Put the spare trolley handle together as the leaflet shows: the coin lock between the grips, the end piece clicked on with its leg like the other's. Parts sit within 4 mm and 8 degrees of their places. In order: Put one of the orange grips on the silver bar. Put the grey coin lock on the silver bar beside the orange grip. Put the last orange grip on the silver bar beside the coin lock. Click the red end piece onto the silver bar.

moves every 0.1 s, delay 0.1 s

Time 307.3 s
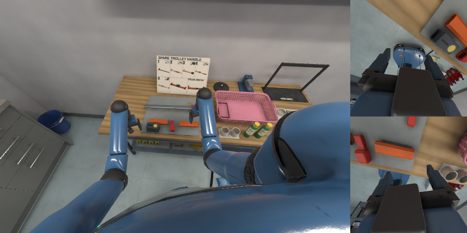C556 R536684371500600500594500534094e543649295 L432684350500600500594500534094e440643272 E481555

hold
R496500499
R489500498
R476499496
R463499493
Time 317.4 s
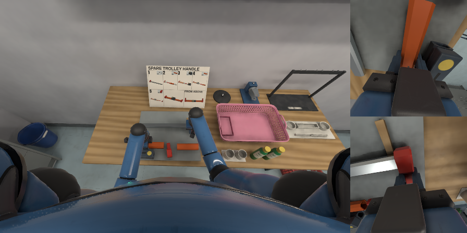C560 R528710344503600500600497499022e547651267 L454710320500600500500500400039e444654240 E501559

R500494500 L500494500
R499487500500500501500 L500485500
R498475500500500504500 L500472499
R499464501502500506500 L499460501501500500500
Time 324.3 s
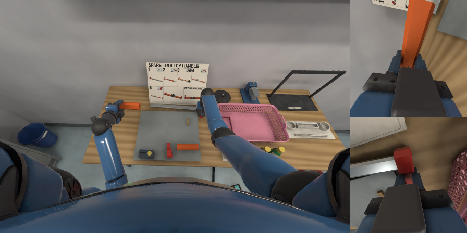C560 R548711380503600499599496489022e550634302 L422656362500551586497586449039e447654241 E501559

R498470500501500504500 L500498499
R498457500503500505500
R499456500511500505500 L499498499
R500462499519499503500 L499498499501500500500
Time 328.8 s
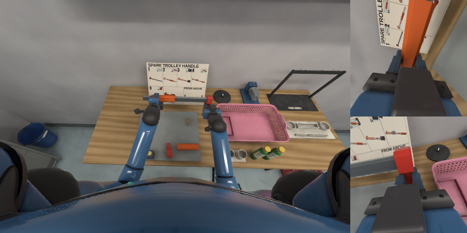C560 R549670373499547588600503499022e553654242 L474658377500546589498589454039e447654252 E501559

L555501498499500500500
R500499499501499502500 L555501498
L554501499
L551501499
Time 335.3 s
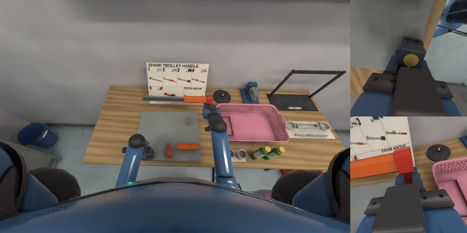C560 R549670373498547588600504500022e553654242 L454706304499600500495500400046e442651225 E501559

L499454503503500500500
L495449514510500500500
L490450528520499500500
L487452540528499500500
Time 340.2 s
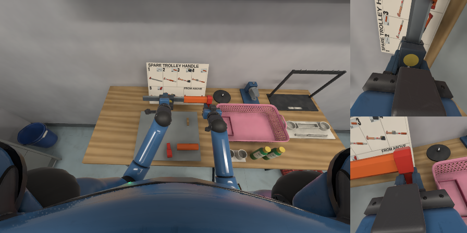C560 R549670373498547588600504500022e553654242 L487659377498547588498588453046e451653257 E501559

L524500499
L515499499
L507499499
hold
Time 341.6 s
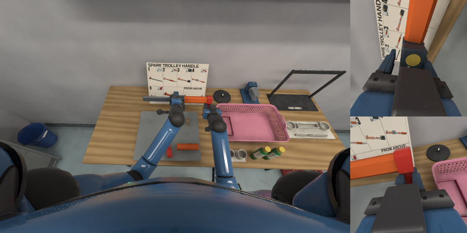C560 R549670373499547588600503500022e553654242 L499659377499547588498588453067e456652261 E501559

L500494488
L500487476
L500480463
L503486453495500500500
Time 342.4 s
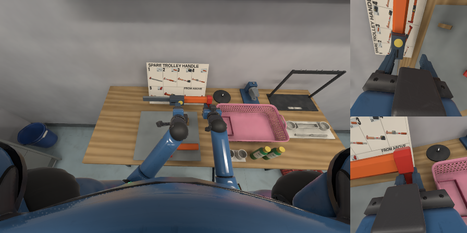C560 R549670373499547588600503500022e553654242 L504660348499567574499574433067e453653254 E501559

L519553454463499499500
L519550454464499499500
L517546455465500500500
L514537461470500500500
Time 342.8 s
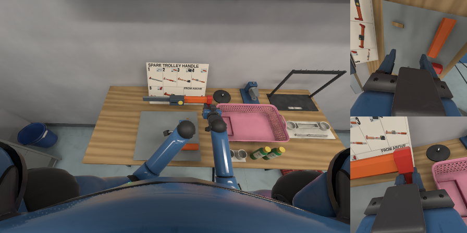C560 R549670373499547588600503500022e553654242 L511680330499594535501535407067e456652257 E501559

L510525472479500499500
L506515483487500499500
L503508491493500500500
L502503496497500500500
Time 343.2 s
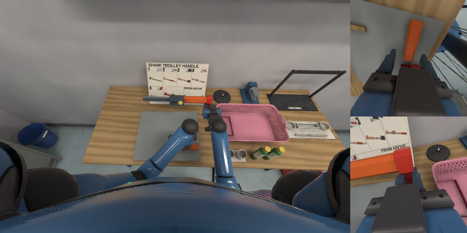C560 R549670373499547588600503500022e553654242 L515693318500600502501502400067e460651262 E501559

L501501498
hold
hold
L500507500500500500494
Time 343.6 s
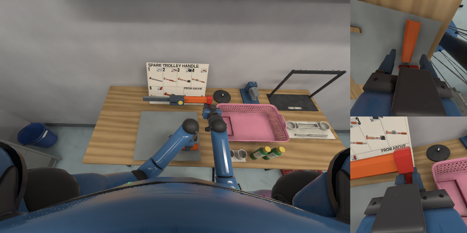C560 R549670373499547588600503500022e553654242 L516693317500600500501500400067e460651262 E501559

L500516500
L499526500
L499533499499500499500
L500529499
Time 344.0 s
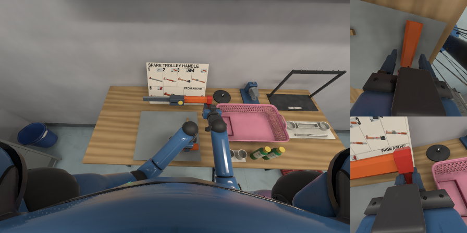C560 R549670373499547588600503500022e553654242 L516704317500600499501499400061e459652261 E501559

L500520499
L500511500
L500505499
L501501500501500500500
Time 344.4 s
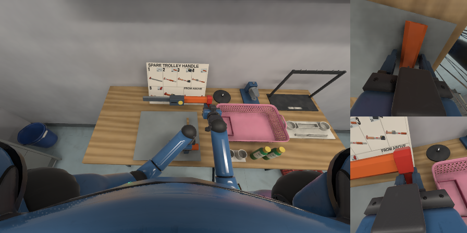C560 R549670373499547588600503500022e553654242 L516710317500600499501499400061e459652261 E501559

L500500499
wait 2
L500499500500500500460
L500499500500500500460
L500499500500500500460
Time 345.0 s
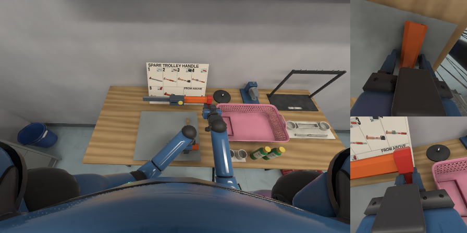C560 R549670373499547588600503500022e553654242 L516710317500600500501500400061e459652261 E501559

hold
L500500499
L500500499500500500460
L500500499500500500461
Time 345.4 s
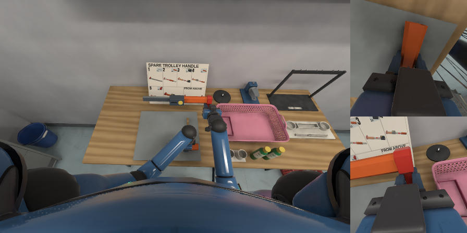C560 R549670373499547588600503500022e553654242 L516710317500600500501500400039e459652261 E501559

hold
L500498499
L500492499
L500483500
L500468500
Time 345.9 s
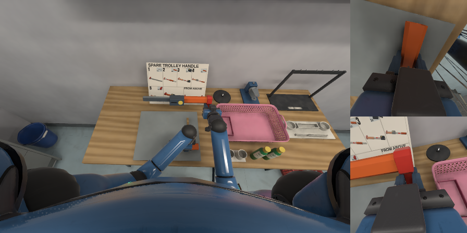C560 R549670373499547588600503500022e553654242 L516707317500600500501500400038e459652261 E501559

L497456501501500500500
L486453507507500500500
L473457515514500500500
L461463521519500501500
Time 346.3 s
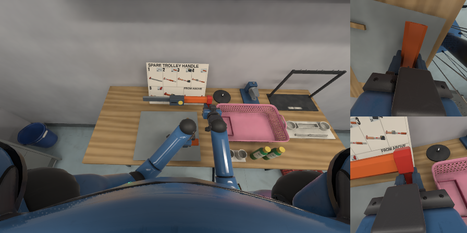C560 R549670373499547588600503500022e553654242 L510688321501599511501511401038e456652259 E501559

L453468525523501501500
L450470527525501501500
L450470527525500501500
L449471526524500501500
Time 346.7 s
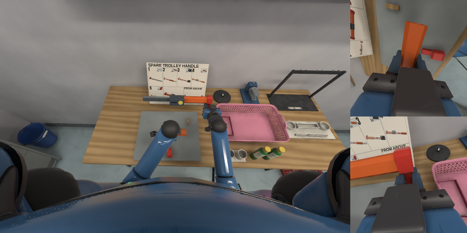C560 R549670373499547588600503500022e553654242 L489674332501590544500544410038e446654247 E501559

L448474526522500501500
L447477527520500501500
L446480527519500501500
L445484526517500501500
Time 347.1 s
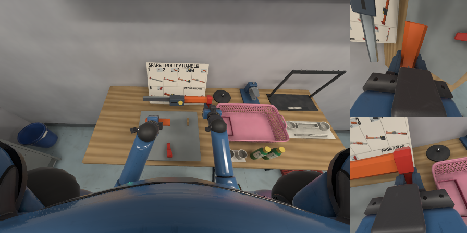C560 R549670373499547588600503500022e553654242 L466664344501573568499568427038e441653235 E501559

L444487525515500501500
L444489525514499501500
L445491526513499501500
L447491527512500501500
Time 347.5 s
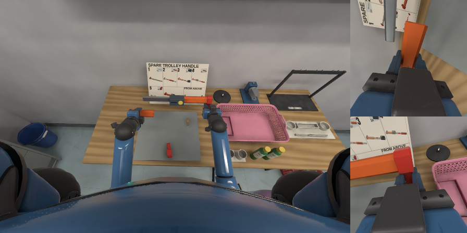C560 R549670373499547588600503500022e553654242 L443660355501558581498581442038e446653232 E501559

L452492529511500501500
L467495536508499500500
L484498541506499500500
L496500534
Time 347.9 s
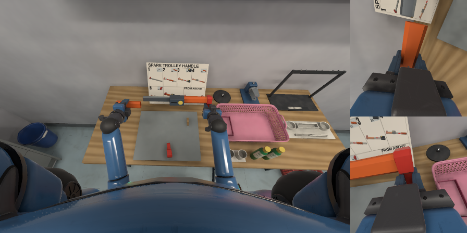C560 R549670373499547588600503500022e553654242 L429657370500547588498588453038e446654244 E501559

L501501523
L502501512
L502500504
hold
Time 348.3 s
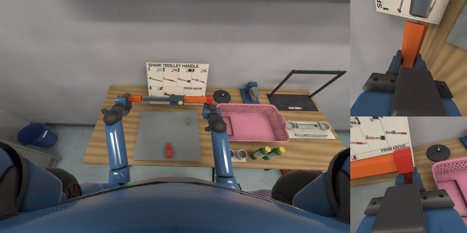C560 R549670373499547588600503500022e553654242 L429658377500547588498588453038e444654250 E501559

hold
L499499500
hold
hold
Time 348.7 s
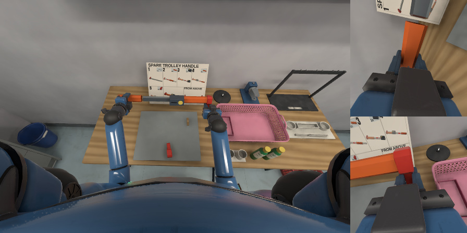C560 R549670373499547588600503500022e553654242 L429658377500547588498588453038e444654250 E501559

hold
L501500499
L503500498
L505500498
L505499499
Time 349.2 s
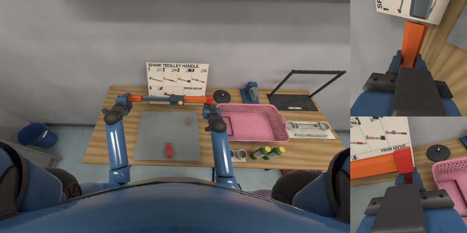C560 R549670373499547588600503500022e553654242 L430658377500547588498588453038e445654250 E501559

L505499499
L505499499
L505499499
L505499499
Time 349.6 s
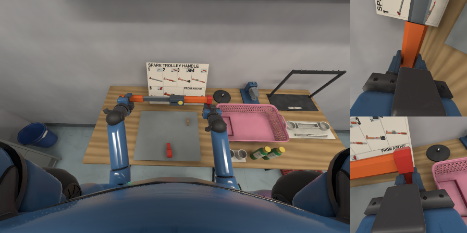C560 R549670373499547588600503500022e553654242 L432658377500547588498588453038e445654249 E501559

L504499499500500500500
hold
hold
hold
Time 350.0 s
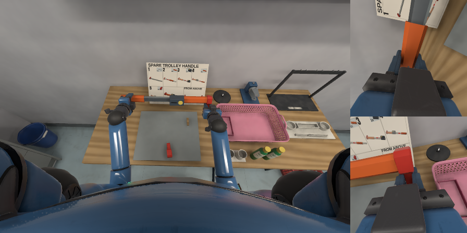C560 R549670373498547588600503500022e553654242 L433658377500547588498588453038e445654249 E501559

L504500500
L510500499
L519500499
L528500499
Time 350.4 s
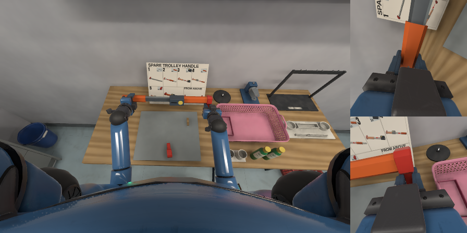C560 R549670373499547588600503500022e553654242 L438659377500547588498588453038e445654249 E501559

L538500499
L545500499
L546501498
L544501498
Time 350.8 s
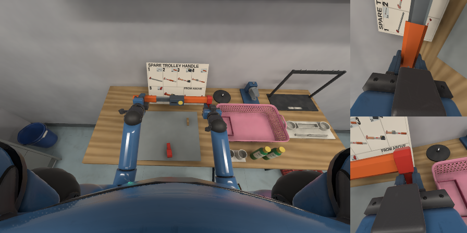C560 R549670373499547588600503500022e553654242 L456659377499547588498588453038e445654249 E501559

L537500499
L529500499
L520500499
L512500499
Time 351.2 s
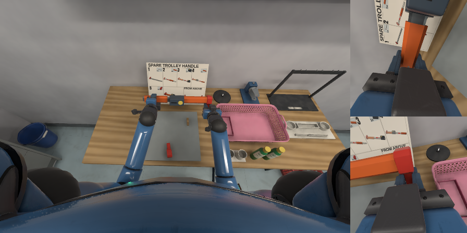C560 R549670373499547588600503500022e553654242 L469659377500547588498588453038e446654251 E501559

hold
L501499499
L500499499500500500500
hold
L501500499500500500531
hold
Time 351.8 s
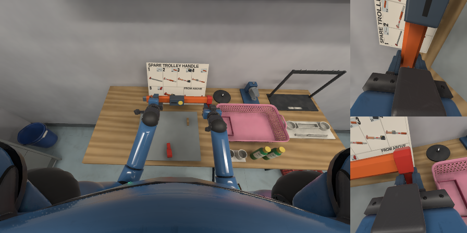C560 R549670373499547588600503500022e553654242 L471659377500547588498588453038e447654252 E501559

L500499500
hold
hold
hold
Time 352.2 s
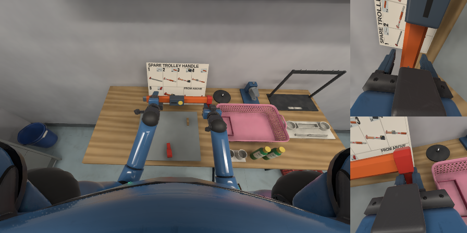C560 R549670373499547588600502500022e553654242 L471659377500547588498588453069e447654252 E501559

L500499498
L500496492
L500492485
L500486472
L501484461498499500500
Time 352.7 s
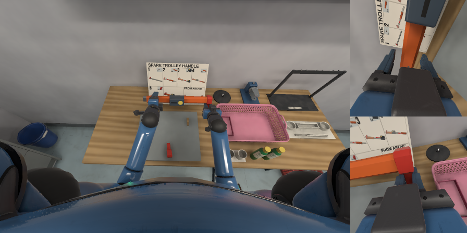C560 R549670373499547588600502500022e553654242 L471657372500547588498588453069e445654247 E501559

L506498453490499498500
L512515449481498497500
L515529450475497497500
L517536451472497497500
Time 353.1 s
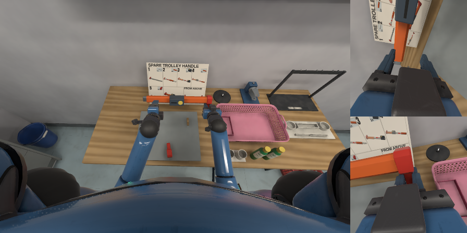C560 R549670373499547588600502500022e553654242 L474659352499563578502578437069e442654241 E501559

L518538450471497496500
L519538448471496497500
L518537448471496498500
L518536448470496498500
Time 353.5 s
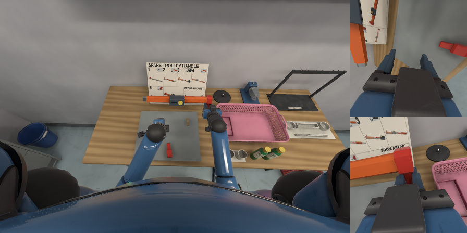C560 R549670373499547588600502500022e553654242 L482675330499589545509545411069e442654242 E501559

L517532451472497499500
L515528457476498499500
L511520469482499499500
L507513480488499500500
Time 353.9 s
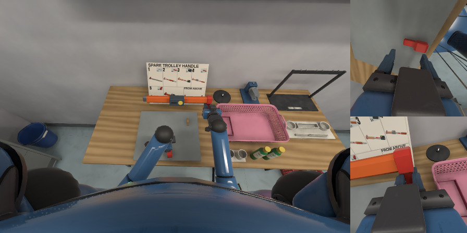C560 R549670373499547588600502500022e553654242 L489689311500600509514509401069e443654244 E501559

L504507488493500500500
L502503493496500500500
hold
hold
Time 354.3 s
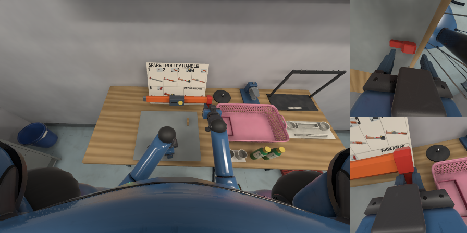C560 R549670373499547588600502500022e553654242 L490691306500600500514500401069e444654245 E501559

hold
L500506499500500499500
L500513499
L500521499
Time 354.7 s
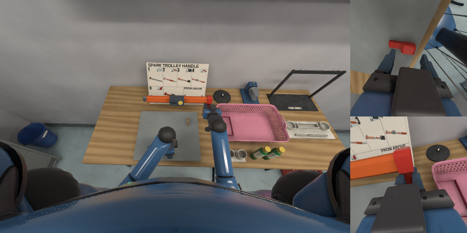C560 R549670373499547588600502500022e553654242 L490694306500600500514500401069e443654244 E501559

L500527500
L500523500
L499515499
L499508499
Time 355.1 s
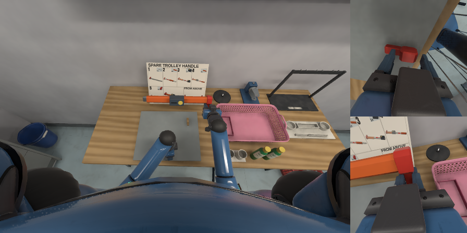C560 R549670373499547588600502500022e553654242 L490704306500600500514500401069e442654243 E501559

L500504499
hold
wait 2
L500500500500500500460
L500500500500500500460
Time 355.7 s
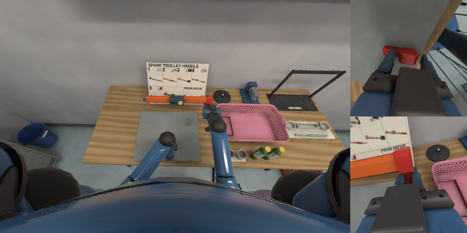C560 R549670373499547588600502500022e553654242 L490705306500600500514500401069e442654243 E501559

L500500499500500500460
L500500499500500500460
L500500499500500500460
L500500500500500500490
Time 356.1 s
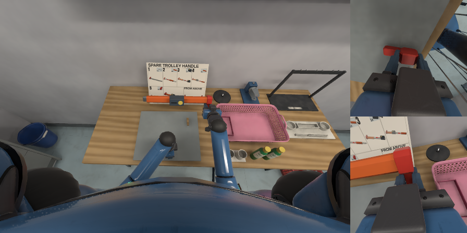C560 R549670373499547588600502500022e553654242 L490705306500600500514500401048e442654243 E501559

L500495500500500500490
L500487500500500500490
L500474500
L499458500501498500500
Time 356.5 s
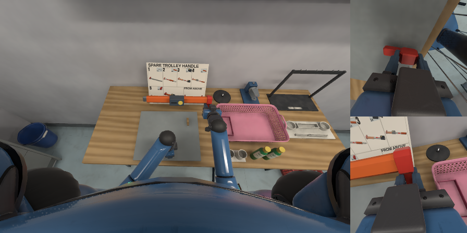C560 R549670373499547588600502500022e553654242 L490701306500600500514500401048e442654243 E501559

L495453505505489499500
L489459513510474498500
L485468518514463497500
L483476519515460495500
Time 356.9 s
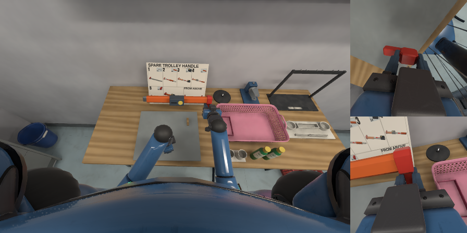C560 R549670373499547588600502500022e553654242 L486681311501599514547512413048e442654243 E501559

L482481520516460492500
L482483520516461490500
L483483520516462487500
L483483520516462485500
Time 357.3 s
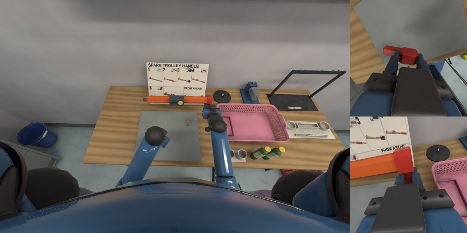C560 R549670373499547588600502500022e553654242 L479675319500594534586517452048e440653239 E501559

L481483520516463483500
L480483522516464480500
L479484523515466478500
L478484523515467476500
